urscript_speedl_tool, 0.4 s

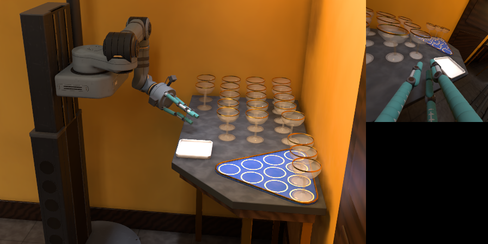R 41 737 1716, 72 27 -64, -16 -83 -53, 25. Base. Camera 801, 0 40 91, 100 -1 0

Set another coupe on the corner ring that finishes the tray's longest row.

speedl(in_tool([0.094, -0.115, -0.192, 0.19, 0.34, -0.11]), a=5)
rq_move(205)
set_base([0.000, 0.000, 0.000])
